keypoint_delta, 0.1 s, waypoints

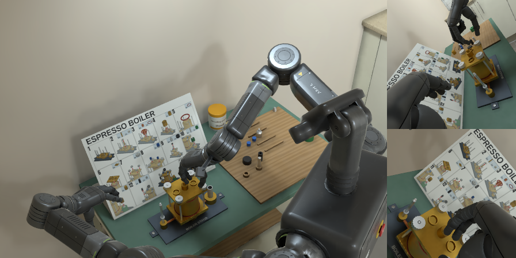R -60 1089 984, 1 100 1, -84 0 54, 29, tips 15 25 124, 24 69 125, 6 69 125, -10 40 66, -21 39 59. L -319 1073 857, 19 96 21, -61 28 -74, 96, tips 15 12 123, 21 -106 124, 4 -106 125, -13 -107 122, -28 -104 102. Base. Camera 1281, -4 66 75, 100 6 0

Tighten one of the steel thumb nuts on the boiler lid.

R484503492513500529489501463t500500500i500500500m500501500r500500499l501500499 L500500499501499501499499502 B500500500
